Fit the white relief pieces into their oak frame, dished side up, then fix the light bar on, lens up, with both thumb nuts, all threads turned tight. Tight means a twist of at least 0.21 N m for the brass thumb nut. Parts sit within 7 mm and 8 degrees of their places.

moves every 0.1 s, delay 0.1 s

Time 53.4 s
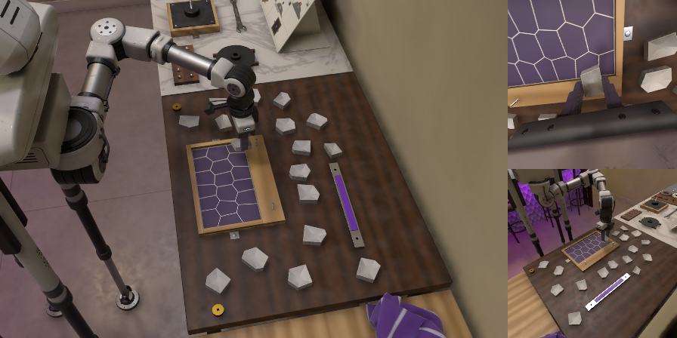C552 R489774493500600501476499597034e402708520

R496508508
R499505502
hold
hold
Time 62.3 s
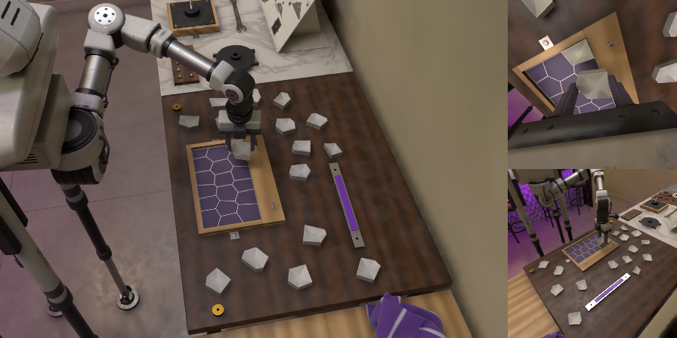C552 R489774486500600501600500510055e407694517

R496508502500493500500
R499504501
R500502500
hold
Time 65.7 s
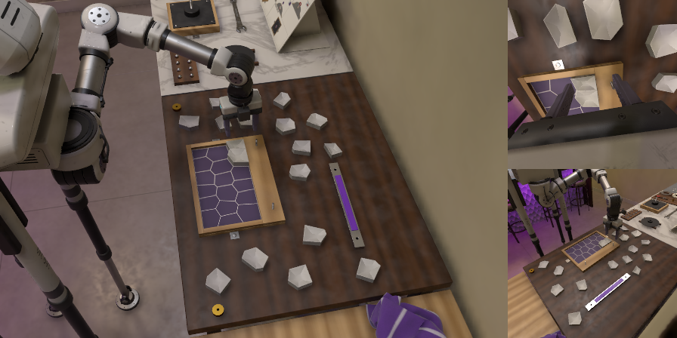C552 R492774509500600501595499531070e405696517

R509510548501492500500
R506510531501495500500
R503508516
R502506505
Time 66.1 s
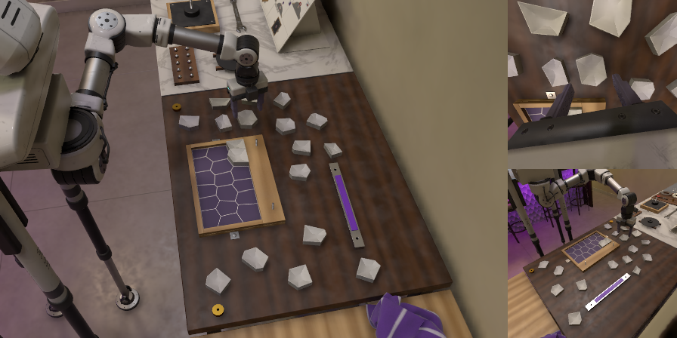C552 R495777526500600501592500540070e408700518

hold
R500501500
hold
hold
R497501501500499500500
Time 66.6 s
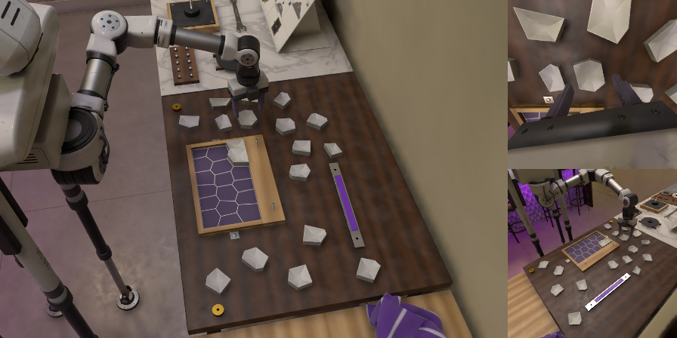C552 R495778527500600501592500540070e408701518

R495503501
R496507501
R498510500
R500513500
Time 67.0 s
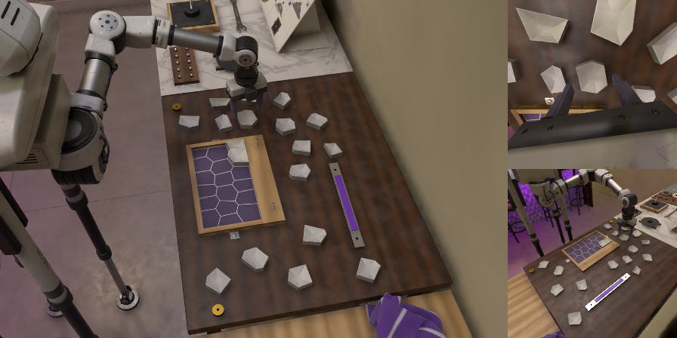C552 R494780527500600501591500541070e407701519

R500514500
R500511500
R500507500
hold
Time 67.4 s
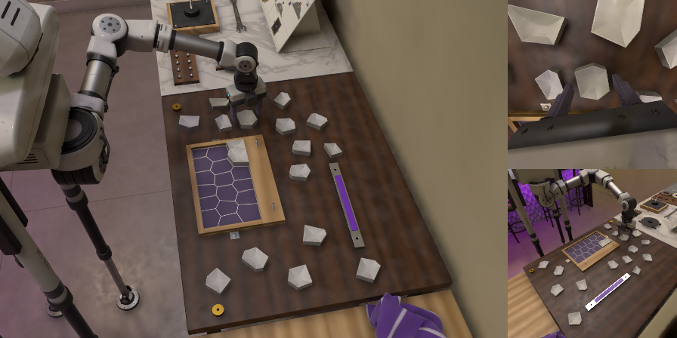C552 R494785528500600501591500541070e407704519

hold
hold
R500500500500500500460
R500500500500500500460e499504501
R500500500500500500460
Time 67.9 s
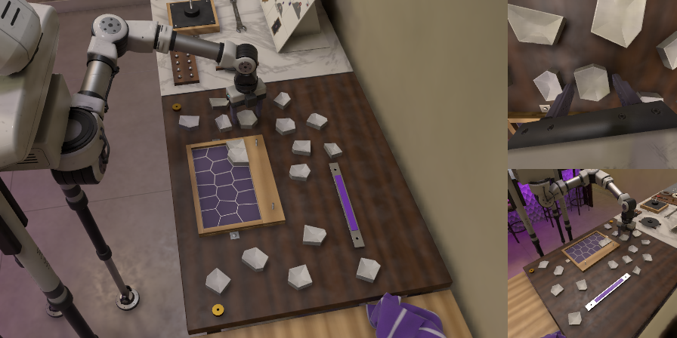C552 R494785527500600501591500541065e407704519

R500500500500500500460
R500500500500500500490
R500500500500500500490
R500497500500500500490
R500490500
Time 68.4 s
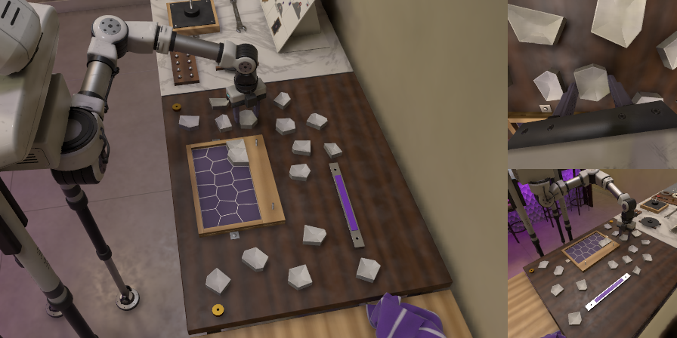C552 R494785528500600501591500541053e407705519

R499482498500502500500
R498475496500505500500
R494475491500513500500
R490481482500525500500
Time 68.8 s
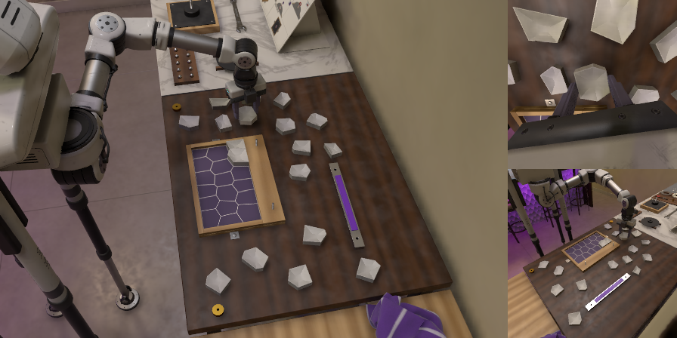C552 R493778526500600501593499536053e405700518

R485489474500537500500
R481495468500545500500
R479498464499549501500
R478499463499551501500
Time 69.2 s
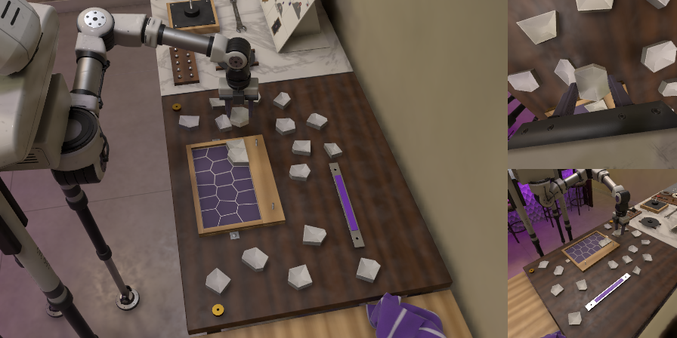C552 R487774515500600502598500482053e397698518

R479501463500551500500
R479502464500551500500
R480503466500547500500
R483505472500540500500
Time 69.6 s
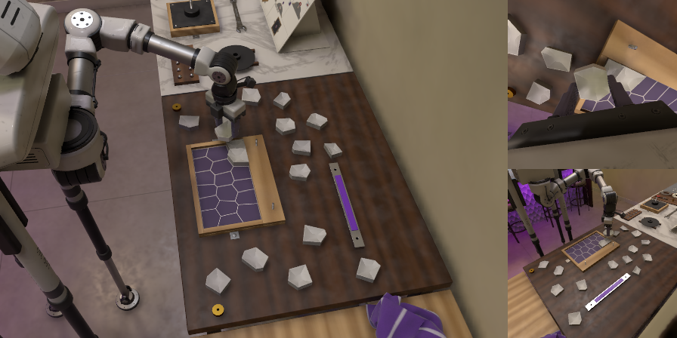C552 R478774500500600502562501421053e391699518

R488507479499529500500
R493506488499517501500
R497505495500508501500
R499503498e501504501
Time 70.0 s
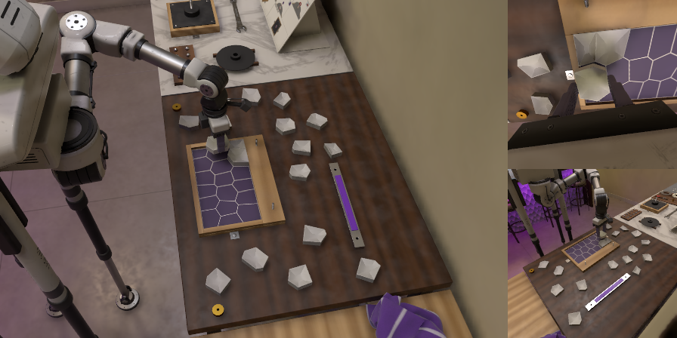C552 R474776493500600501530501404053e389701518

hold
hold
hold
hold
R500501500
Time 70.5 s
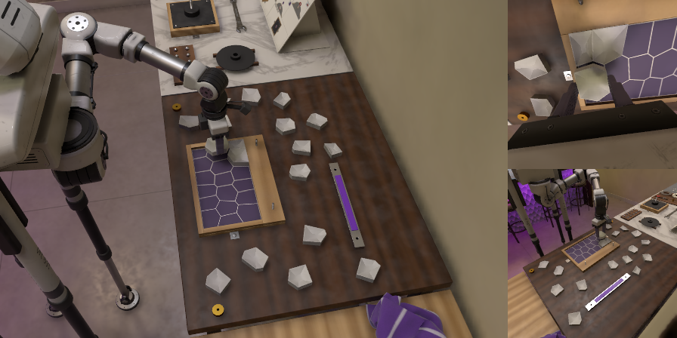C552 R474777492500600501528501404053e389702518

R499503499
R499506499
R500509499
R501510500
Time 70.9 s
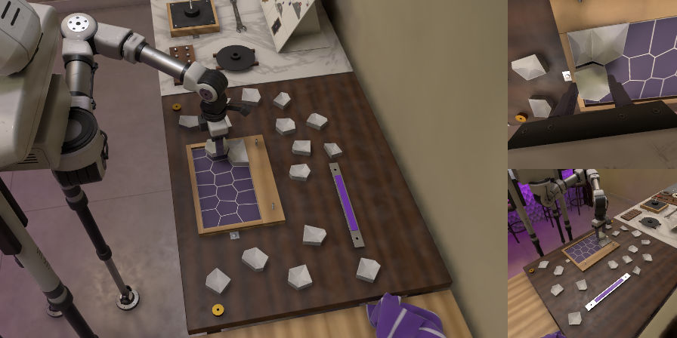C552 R473779492500600501529501404053e390703518

R501511500
R501508501
R502505502500499500500
R502502502
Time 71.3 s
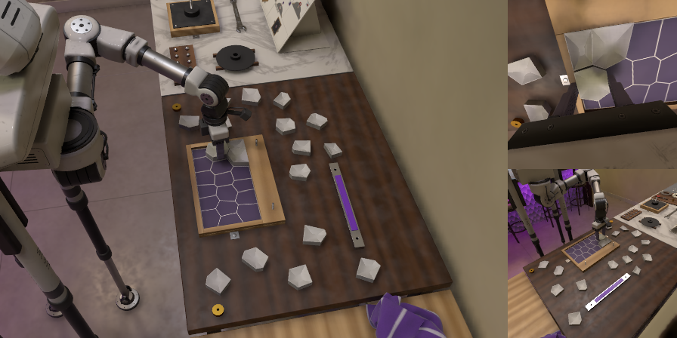C552 R474783492500600501529501404053e390705519

hold
hold
R500500500500500500510
R500500500500500500507
hold
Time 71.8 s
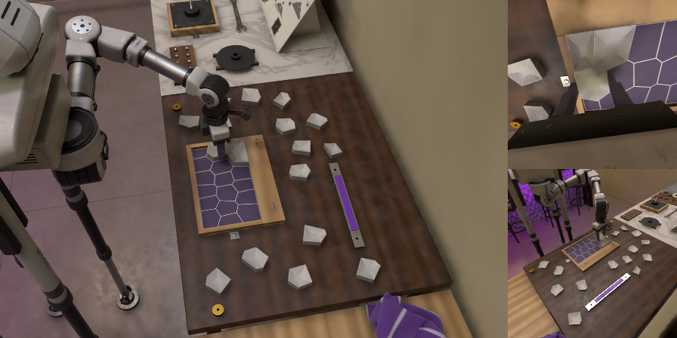C552 R474783493500600501529501404055e391705519

hold
hold
hold
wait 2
R500494500
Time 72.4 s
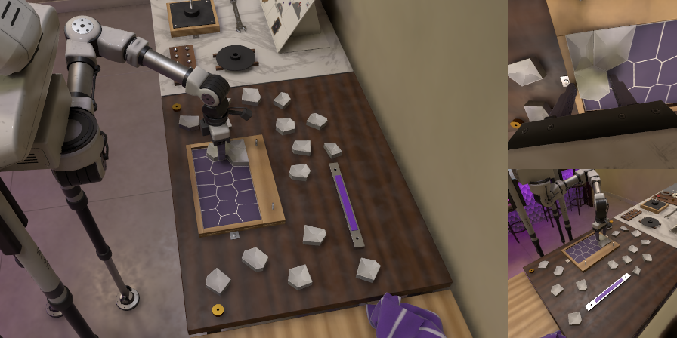C552 R474783493500600501529501404060e391705519

R501487500
R506481500500497500500
R514480500500491500500
R531484501500482500500
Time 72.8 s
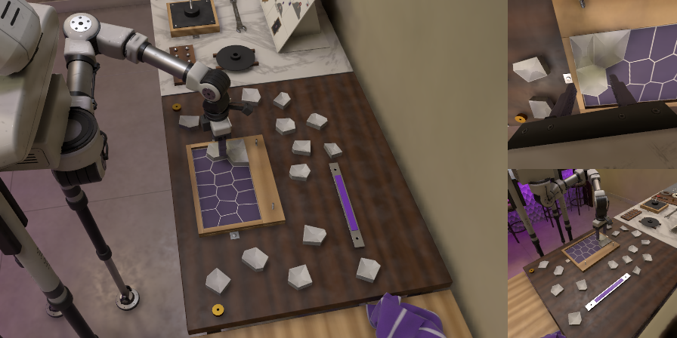C552 R477776493500600501534501406060e392701518

R546491502500473500500
R560497502500465500500
R568499502500459500500
R572500502500457500500
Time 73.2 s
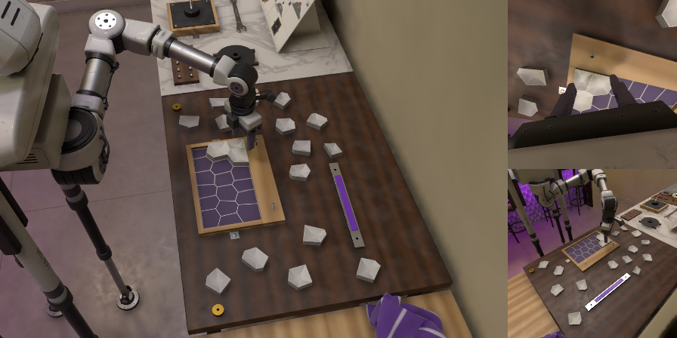C552 R500774493499600501573501432060e415700517

R572501503500457499500e566506485
R573501503501457499500e563510481
R573501502501457499500
R572502502501458499500
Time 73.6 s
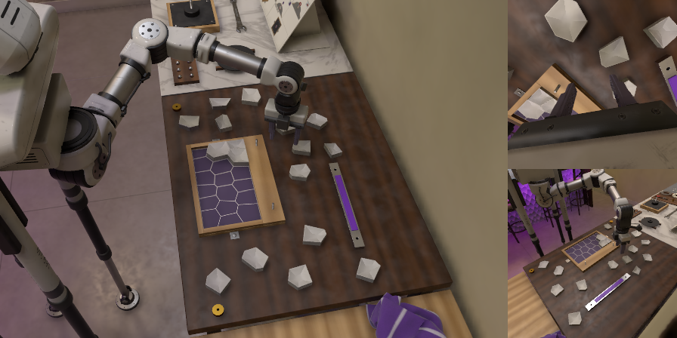C552 R529774494499600501599501486060e442703509

R570504503501459499500
R562507503501463499500
R550510502501470499500
R532511502501481499500
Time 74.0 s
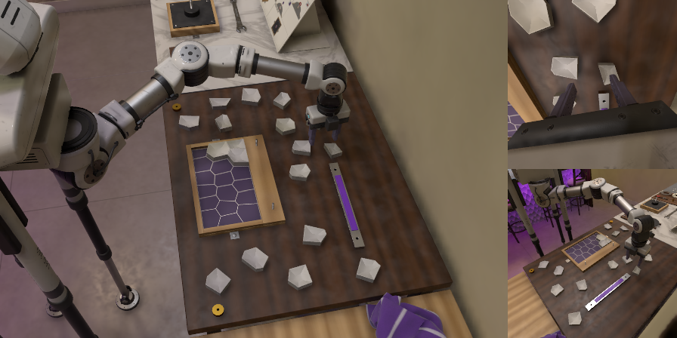C552 R555776495499600501593500538060e465710494

R517508502501490499500
R506505502
R502503501501499500500
hold
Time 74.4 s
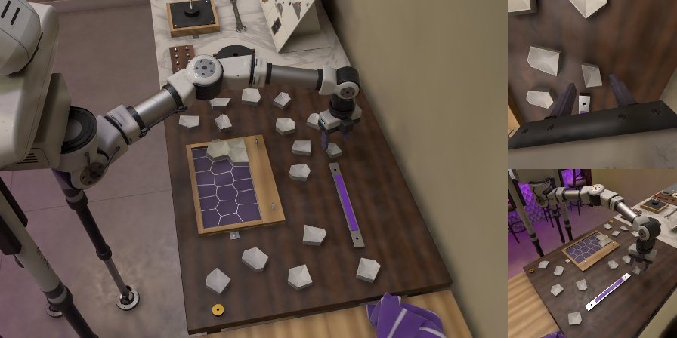C552 R559778495500600501589500546060e469712489

hold
hold
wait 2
R500504501500500500489
R499508502
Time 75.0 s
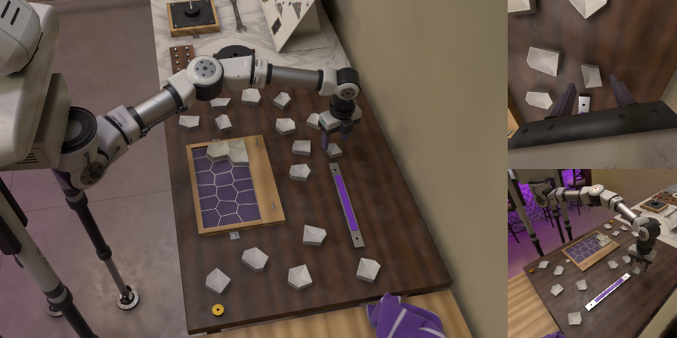C552 R559779495500600502589499546060e470713489

R499512502
R499513501
R500512500
R500509500
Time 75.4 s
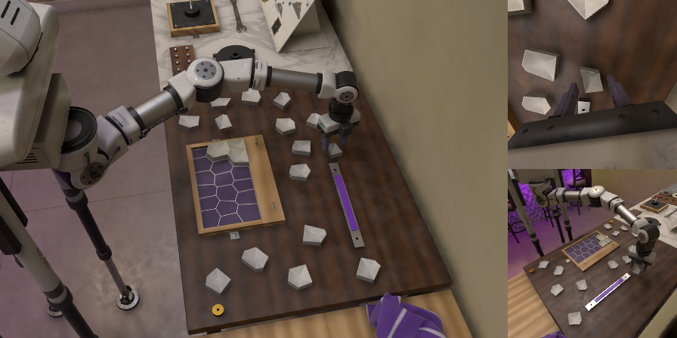C552 R559783496500600502589500546049e470715489

R500505500
hold
hold
hold
R500500500500500500460
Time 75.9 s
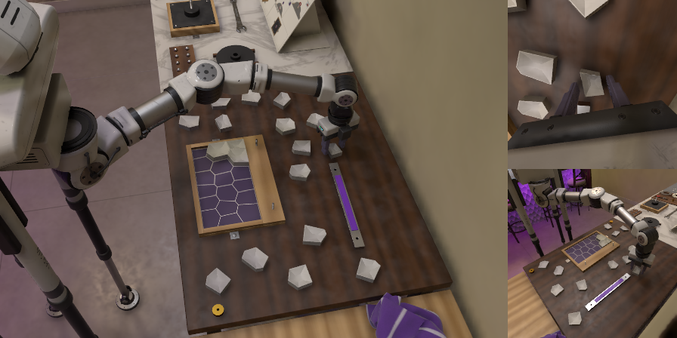C552 R559785496500600502589500546049e470716490

R500500500500500500460
R500500500500500500460
R500500500500500500460
R500500500500500500467
hold
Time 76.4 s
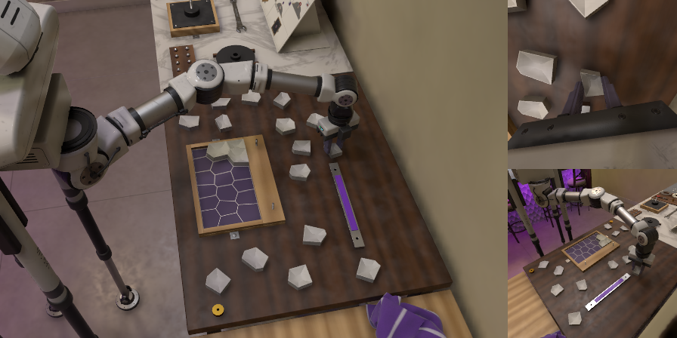C552 R559785496500600502589500546032e470716490

R500496500
R500490500
R498481500500502500500
R492473499500504500500
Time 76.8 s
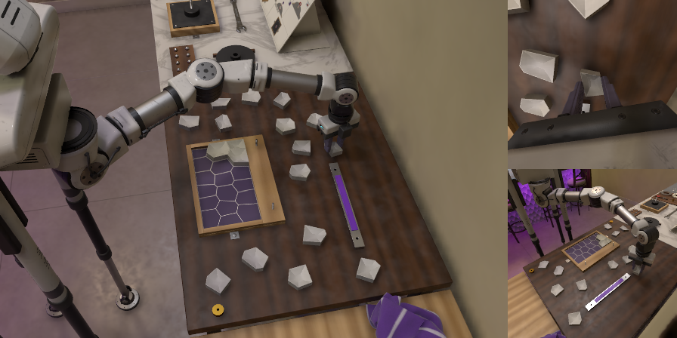C552 R558781496500600502589499545032e469714490

R480470499500510500500
R464474499500518500500
R448483498499527500500
R436492497499533501500
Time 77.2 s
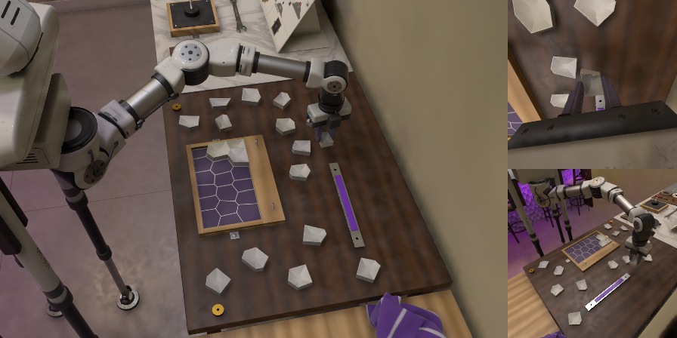C552 R545771495501600503597499523032e455704501

R429497497499536501500
R427499497499537501500
R427500497499537501500
R427500497499537501500e434497520
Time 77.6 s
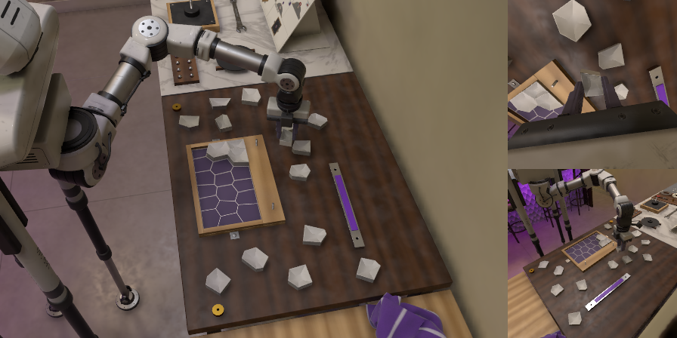C552 R516771494501600502596500472032e429698514

R427500497499538501500
R427500497500538501500
R428502497500537501500
R429504497500537501500
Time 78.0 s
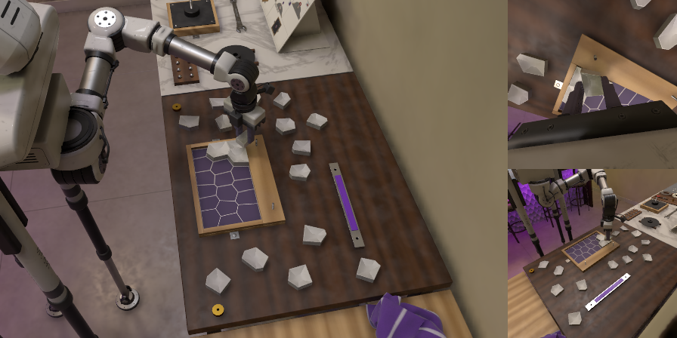C552 R486771493501600502569501427032e401698518

R434507497500534501500
R443511498500530501500
R459512498500522501500
R476511499500513501500
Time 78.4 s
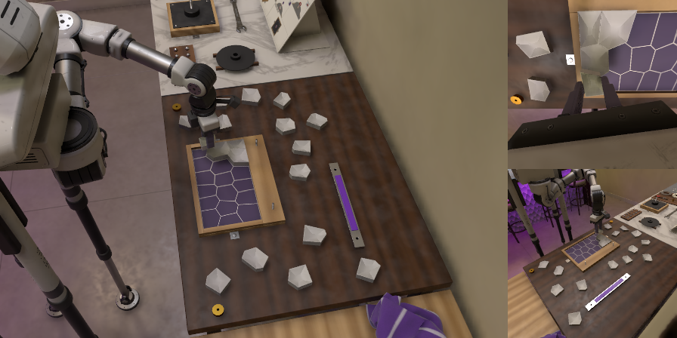C552 R463775492501600502533502406032e378700515

R490508500500506501500
R497505500
hold
R500501500
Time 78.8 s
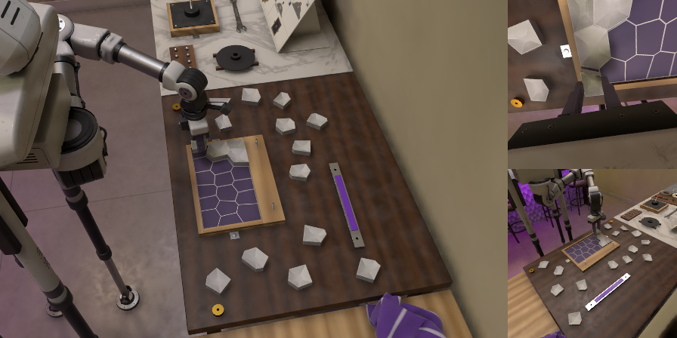C552 R461777492500600502528502404032e376701515

hold
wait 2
R500501500500499500500
R500503500500498500500
R500506500
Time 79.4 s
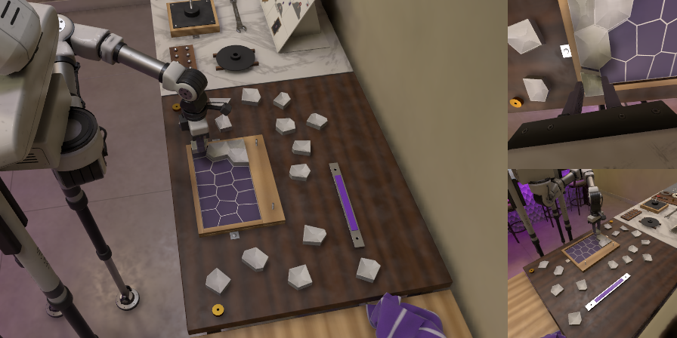C552 R461778492500600502529502404032e376701515

R500508500
R500510500
R500511500
R500509501
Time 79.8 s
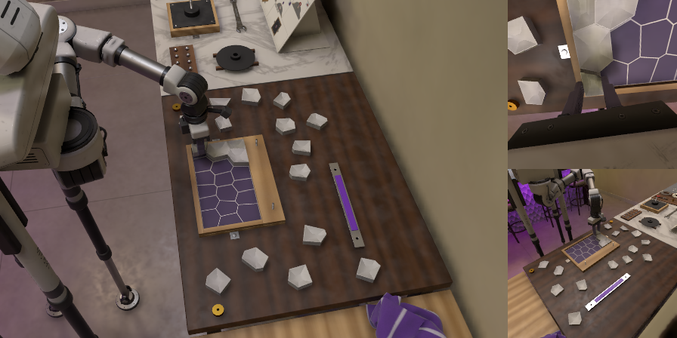C552 R461782492500600502530502405032e376703516

R501506501
hold
hold
hold
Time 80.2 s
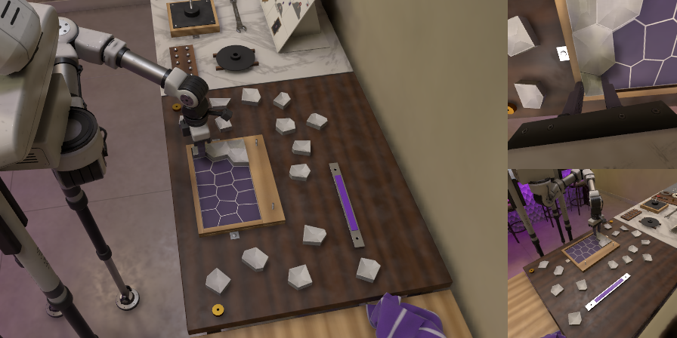C552 R461783492500600502530502405032e377704516

R500500500500500500536
hold
hold
hold
hold
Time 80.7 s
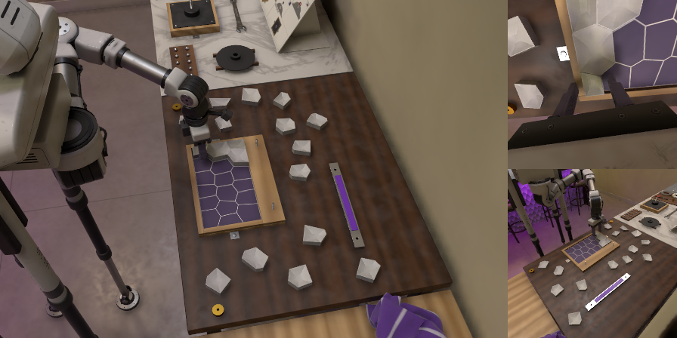C552 R461783492500600502530502405068e377704516

hold
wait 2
R500494500
R500487499e497498499
R504481496500501500500e502494499
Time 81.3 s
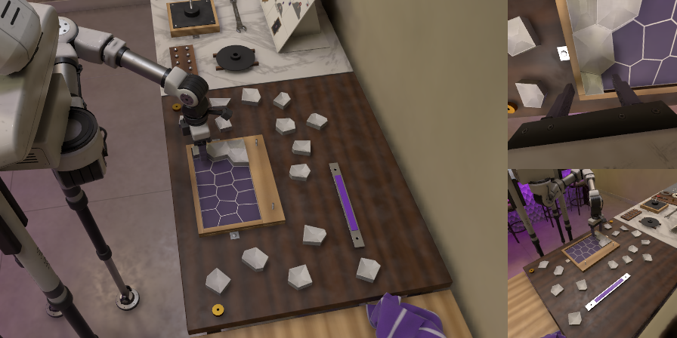C552 R461781492500600502530502405068e376703516

R509480492500502500500
R521484483500504500500
R532490473500505500500
R543496463500507501500
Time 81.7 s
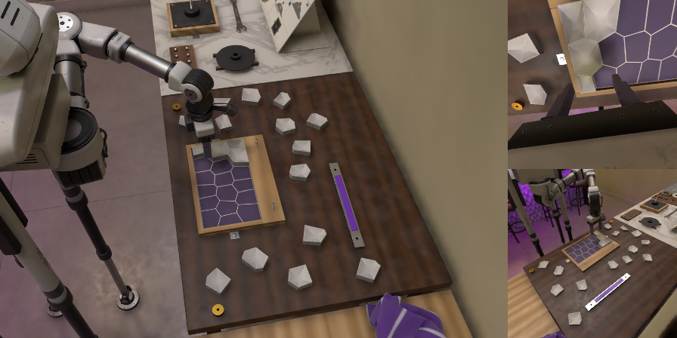C552 R469774485500600502525502403068e386700517

R548499459500508500500
R550500457500508500500
R550500457500508500500
R550500457499509500500
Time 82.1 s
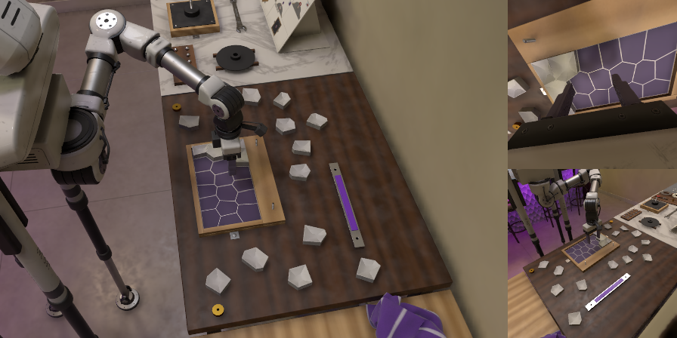C552 R489774468500600503514503401068e416700517

R550501457499509500500
R550500457500508499500
R550500457500508499500
R550500457500508500500
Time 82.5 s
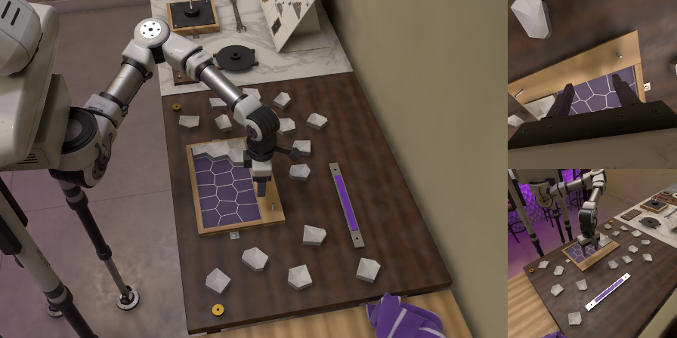C552 R510774450500600502502502400068e443701508

R551501458500508500500
R551500458500509499500
R551500458499509499500
R551501458500509499500
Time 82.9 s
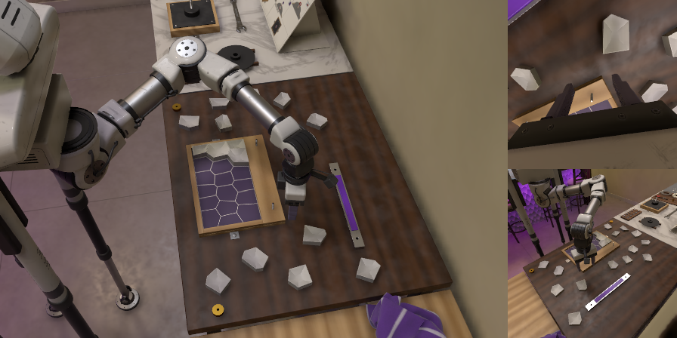C552 R531774432500600502489502401068e465705492

R551501458500508499500
R551501457500508499500
R551501458500508499500
R551502459500509499500
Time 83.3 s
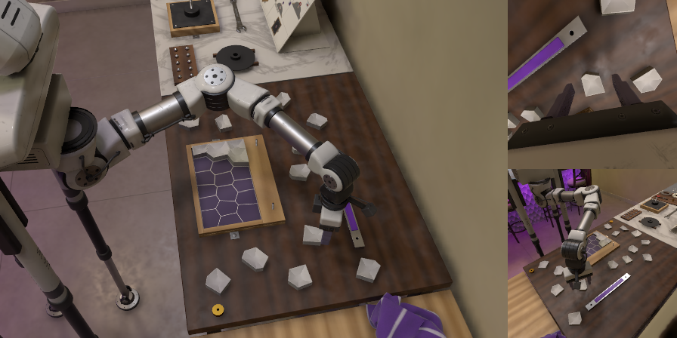C552 R552774414500600502478502403068e482709470

R551503460500508499500
R545507465500507499500
R536509472500506499500
R523510483500504499500
